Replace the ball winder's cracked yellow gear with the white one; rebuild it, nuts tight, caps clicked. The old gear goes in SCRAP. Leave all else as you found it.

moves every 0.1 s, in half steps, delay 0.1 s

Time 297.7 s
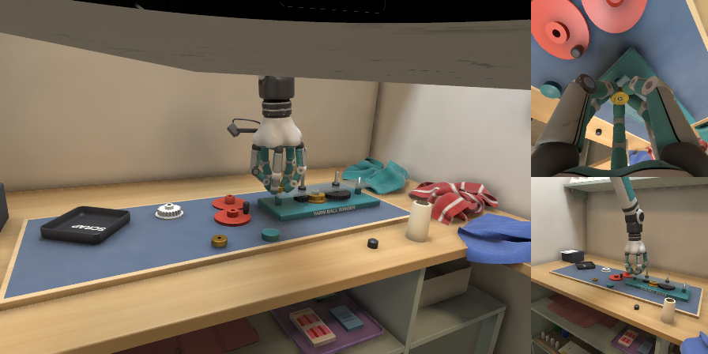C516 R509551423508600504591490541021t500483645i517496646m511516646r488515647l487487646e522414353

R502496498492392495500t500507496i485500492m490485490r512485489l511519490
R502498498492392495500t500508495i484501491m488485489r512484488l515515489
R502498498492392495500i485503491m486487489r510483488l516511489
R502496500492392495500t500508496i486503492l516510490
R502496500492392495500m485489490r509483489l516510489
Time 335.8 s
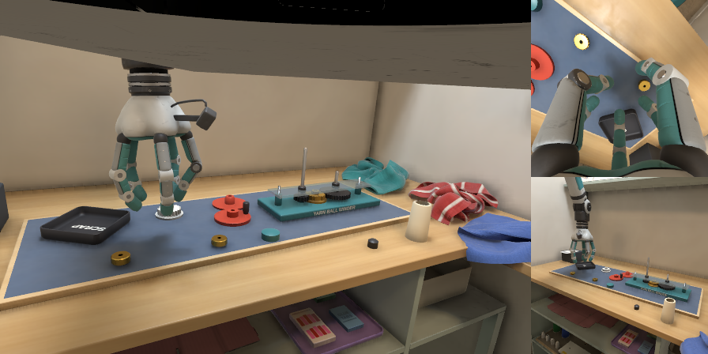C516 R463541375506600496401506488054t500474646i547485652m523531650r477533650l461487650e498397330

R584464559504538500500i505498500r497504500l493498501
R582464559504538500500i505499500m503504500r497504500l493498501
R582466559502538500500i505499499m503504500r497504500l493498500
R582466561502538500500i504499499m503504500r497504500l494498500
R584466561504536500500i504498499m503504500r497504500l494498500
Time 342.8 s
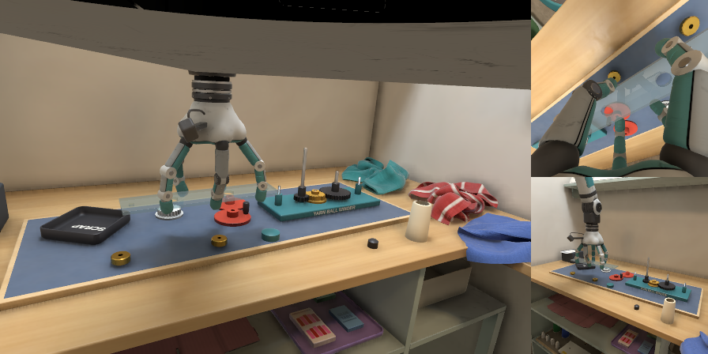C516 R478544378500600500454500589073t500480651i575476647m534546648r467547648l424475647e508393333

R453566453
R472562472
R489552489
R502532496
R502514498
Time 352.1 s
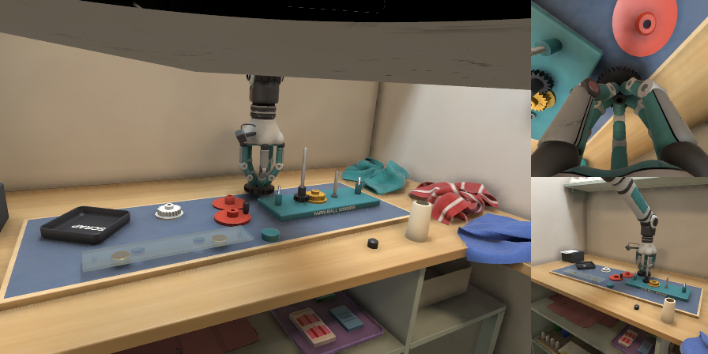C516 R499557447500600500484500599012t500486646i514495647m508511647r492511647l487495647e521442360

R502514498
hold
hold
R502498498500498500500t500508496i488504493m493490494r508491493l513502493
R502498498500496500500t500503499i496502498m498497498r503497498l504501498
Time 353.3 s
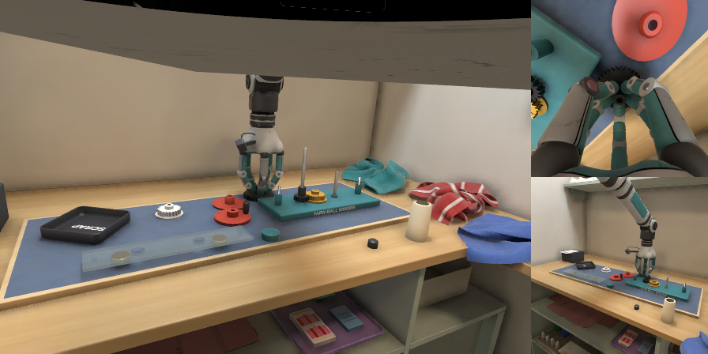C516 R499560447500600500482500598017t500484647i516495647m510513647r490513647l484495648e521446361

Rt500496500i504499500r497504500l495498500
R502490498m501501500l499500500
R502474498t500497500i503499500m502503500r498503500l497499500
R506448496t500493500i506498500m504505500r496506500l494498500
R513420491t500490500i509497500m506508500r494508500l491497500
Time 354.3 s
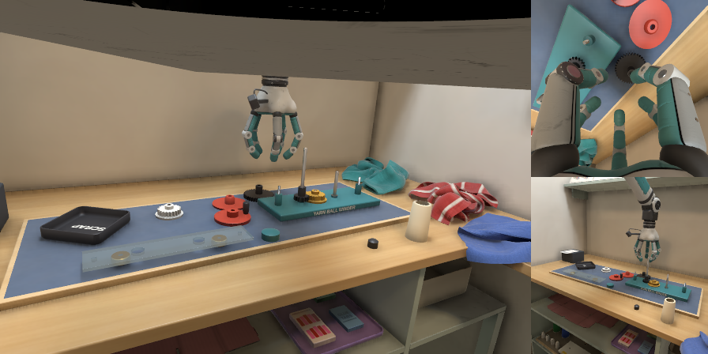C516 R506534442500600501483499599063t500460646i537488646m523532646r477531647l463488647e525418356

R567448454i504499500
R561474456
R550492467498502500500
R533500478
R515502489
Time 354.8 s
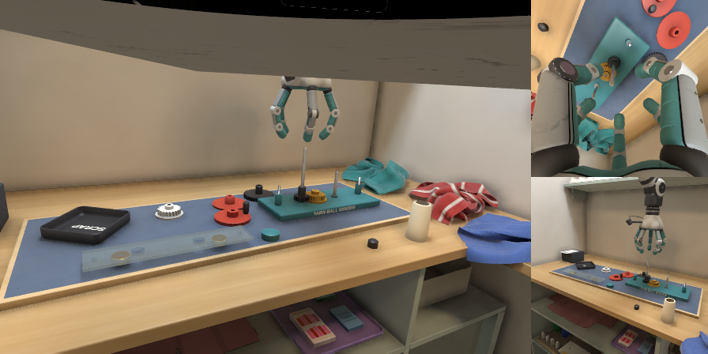C516 R522523431500600501484499599077t500454646i544486646m527537646r472537647l456486647e533401348

hold
hold
hold
R502512498t500503500i497501500m498498500r502498500l503501500
R502534498t500506500i494502500m496495500r504495500l507502500
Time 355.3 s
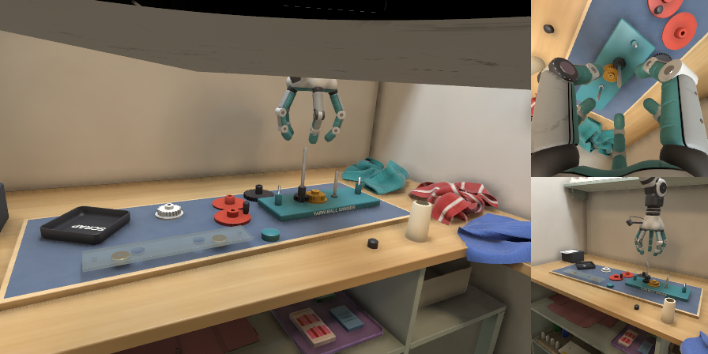C516 R523523430500600500484500599077t500454646i544486646m527537646r472537647l456486647e534400348

R502564500t500509500i491503500m495492500r506492500l509503500
R502586500t500510500i490503500m494491500r507491500l511503500
R502598498t500511500i489503500m493491500r507491500l511504500
R502594500t500511500i489504500m493491500r507491500l511504500
R502572498t500511500i489504500m493490500r507490500l511504500
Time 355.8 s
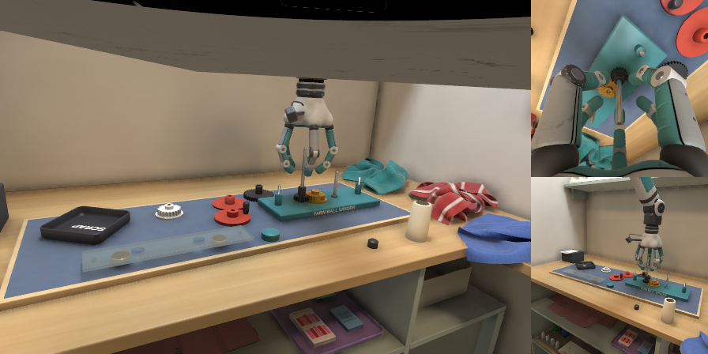C516 R523544430500600500484500599048t500468647i531490647m519526647r481526647l470490647e533411354

R502546498t500511500i489504500m493490500r507490500l511504500
R502520498t500511500i489504500m493490500r507490500l512504500
Rt500511500i488504500m493490500r507490500l512504500
Rt500505500i494502499m496495499r504495499l506502499
Rt500505500i494502499m496495499r504495499l505502499
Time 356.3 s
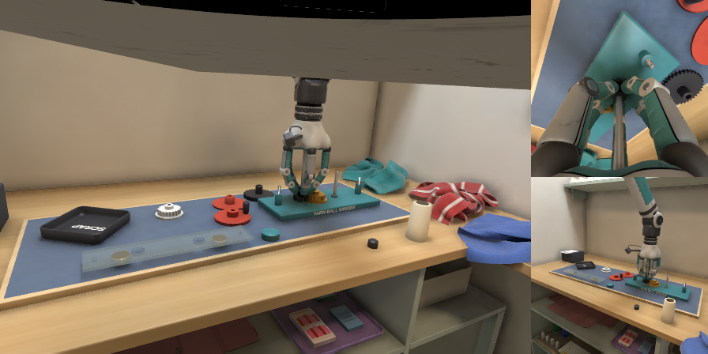C516 R523553430500600500484500599015t500485647i515495648m509513648r491513648l485496648e533419357

Rt500503498i494502497m497495497r504495497l507502496
Rt500507495i489503493m493491493r507490493l513504492
R502494498t500511493i484505490m490486490r510486490l518505489
R502482498i484505490r510487490
R502466498m490488491
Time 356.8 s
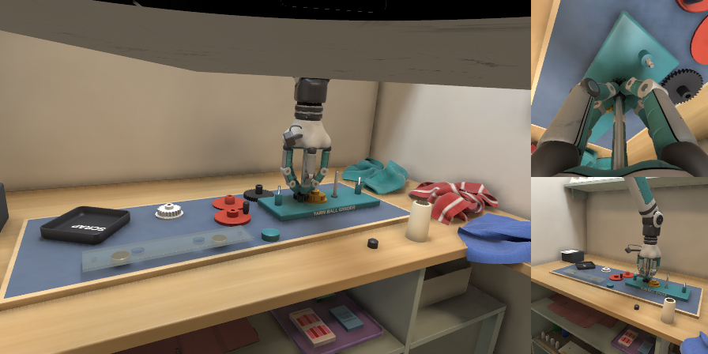C516 R523552430500600500484500599012t500486646i514495647m508511647r492511647l487496647e533419357

R502446498
R502432498
R502424498
R502422498
R502424498
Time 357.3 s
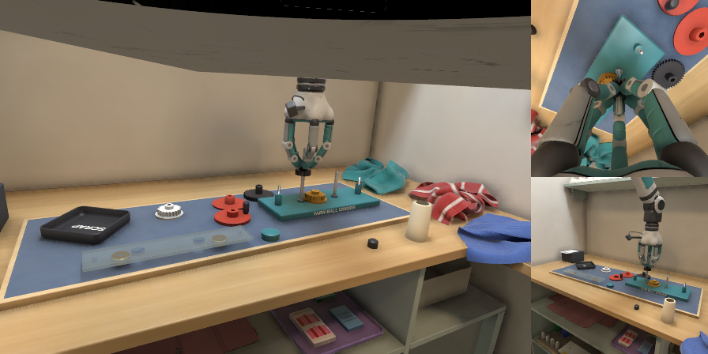C516 R523537430500600500484500599012t500486646i514495647m508511647r492511647l487496647e533409353

R502426498
R502440498l517503490
R502456498
R502476498
hold
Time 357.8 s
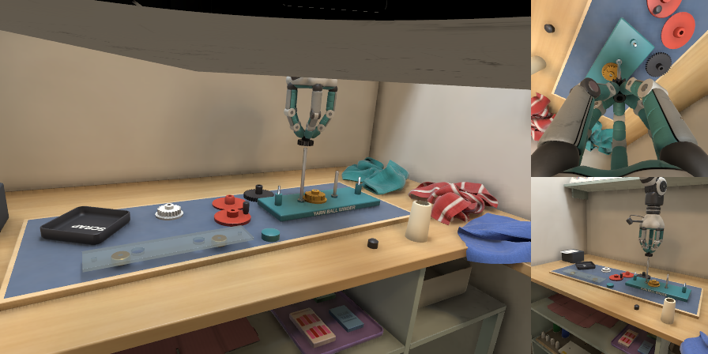C516 R523521430500600500484500599012t500486646i514495647m508511647r492511647l487496647e534400347

hold
hold
R502488496
R503480490
R502482474
R501498456
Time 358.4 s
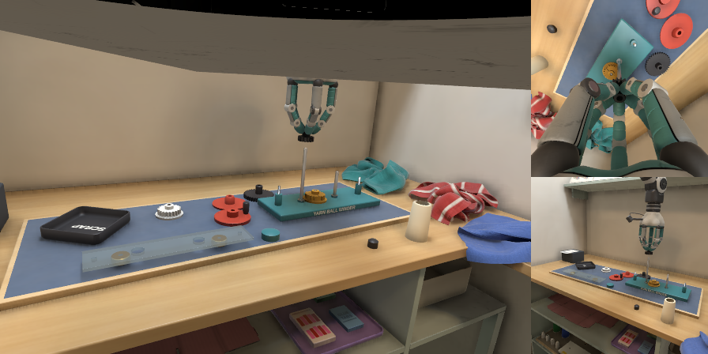C516 R523519429500600500484500599012t500486646i514495647m508511647r492511647l487496647e534398346

R500526442
R502554436
R502570436
R502576436
R502580438
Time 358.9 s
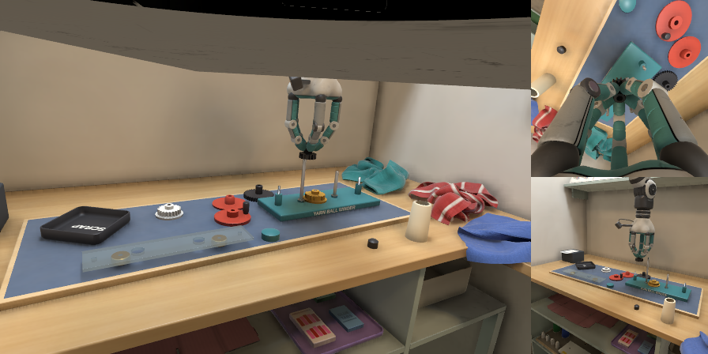C516 R523528415500600500484500599012t500486646i514495647m508511647r492511647l487496647e534394343

R502580440i484506490m491488491r510489491l517503490
R501582448
R501582458
R502572474
R501554490
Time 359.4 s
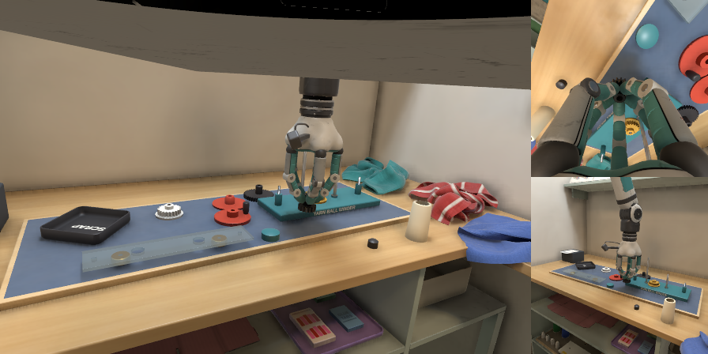C516 R523551401500600500484500599012t500486646i514495647m508511646r492511647l487496647e532401348

R502530498
R502514498
hold
hold
hold
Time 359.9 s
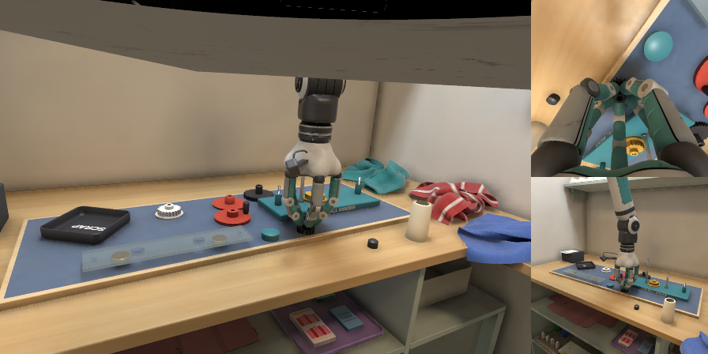C516 R523559400500600500484500599012t500486646i514495647m508511646r492511646l487496647e531407351

Rt500496500i503499500m502502500r498502500l497499500
hold
Rt500496500m502502500r498502500
Rt500496500i503499500m501503500r499503500l497499500
Rt500495500i503499500m501503500r499503500l497499500
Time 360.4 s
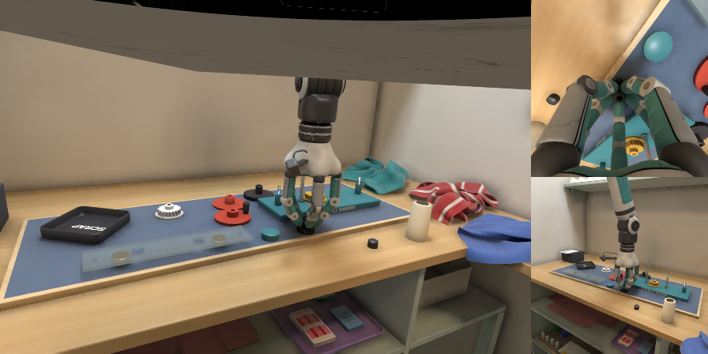C516 R523559400500600500484500599017t500482646i517495647m510513646r490513646l485495647e531407351

Rt500495500i503499500m501503500r499503500l497499500
Rt500496500i503499500m502502500r498502500l497499500
Ri503499500m502502500r498502500l497499500
Ri503499500m502502500r498502500l497499500
Ri503499500m502502500r498503500l497499500
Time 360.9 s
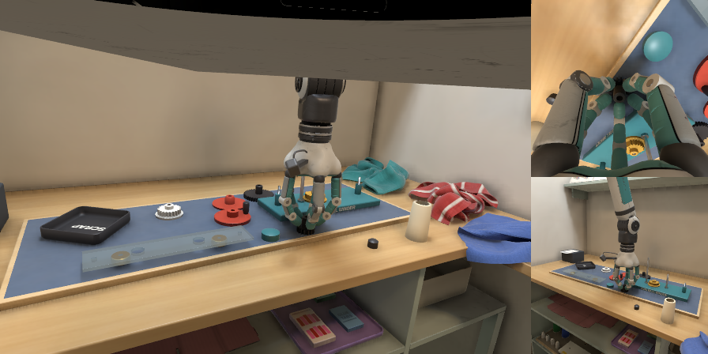C516 R523559400500600500484500599027t500476646i521493647m512516646r488516646l481494647e531407351

Ri503499500m502503500l497499500
Ri503499500l497499500
R502496500i503499500m501503500l497499500
R502484500i503499500m502503500l497499500
R502466500500498500500r500501500
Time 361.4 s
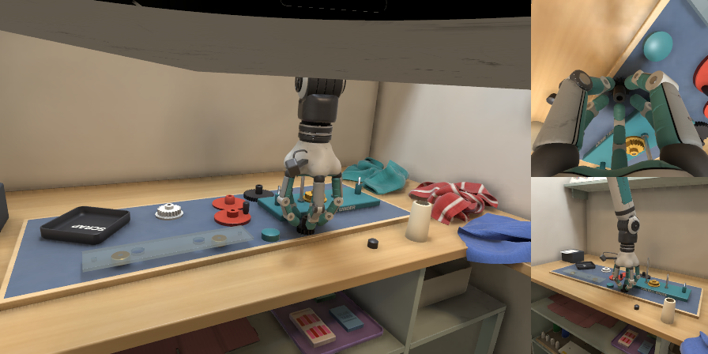C516 R523559400500600500484500599032t500476646i525492646m514520646r486519646l476492647e531407351

R504440504500490500500i503499499m502502499l497499499
R509420513500480500500m502502499
R514410533500472500500i503499499m502502499l496499500
R521412549500468500500i504499500m502503500l495498501
R526416558500466500500i504499500m503504500l495498501
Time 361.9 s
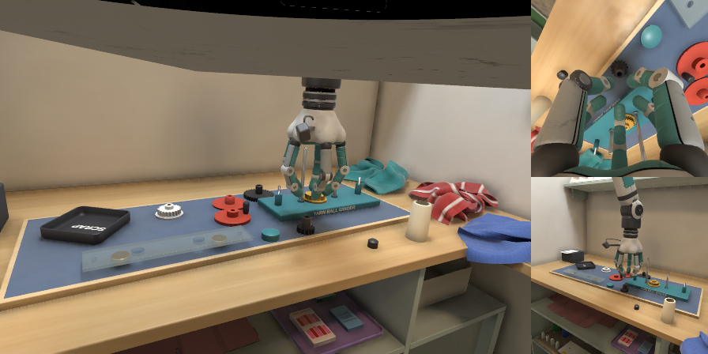C516 R524543404500600500471500596035t500476646i528491645m517523645r486520646l472491646e533397345

R526422564500466500500i505499501m503504501l495498501
R529432572500466500500i505498501m503504501l495498501
R531448578500466500500i505498501m503505501l495499501
R533472582500468500500i505498500l495499500
R533494580500472500500i505499500m503504500l495499500
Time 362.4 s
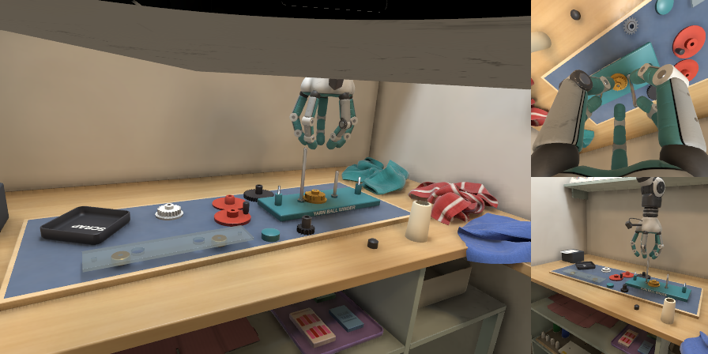C516 R531524422500600500442500582040t500476646i535489646m521529646r486520646l465488648e538396344

R526506560500478500500i505499500m503504500l496498500
R519504539502486500500i505498500m503504500l495498500
R509500515i505498500m503504500l495498500
R502498502502498500500i505498500m503504500l495498500
Ri505498500m503505500l495498500
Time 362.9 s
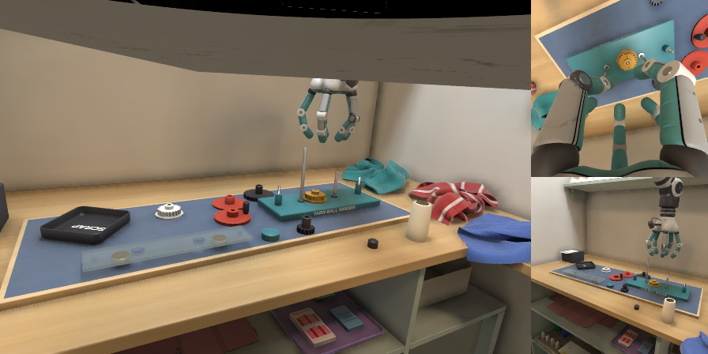C516 R537524437500600500429500571045t500476646i542486646m525535646r486520646l458486648e540405351

Ri505499500m503505500l495498500
R502500500i503499500m503504500l495499500
R502510498l495499500
R502526498l495499500
R502550498l495498499
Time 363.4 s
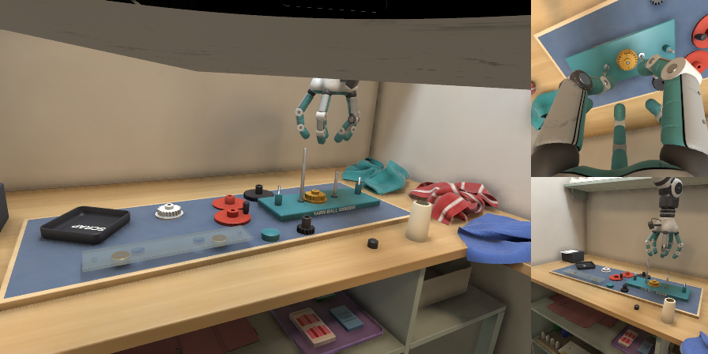C516 R537525437500600500429500570050t500476646i548485646m529540646r486520646l451484648e540406351

R502570500l495498499
R502584498l495498499
R502590498l495498499
R502588498l497499500
R502578498
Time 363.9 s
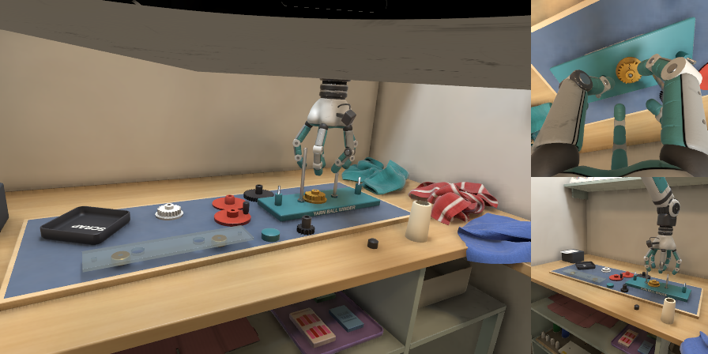C516 R537544437500600500429500570050t500476646i548484646m530541646r486520646l444482646e540418357

R502556498
R502536498
R500514498
hold
R502498498
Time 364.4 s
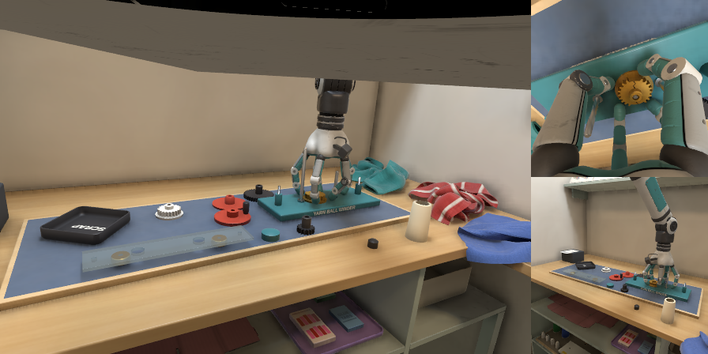C516 R537558437500600500429500570050t500476646i548484646m530541646r486520646l442481647e540427360

hold
R502498498
hold
Rt500504501i497501501m498497501r502497500
hold
Rt500504500i496501500
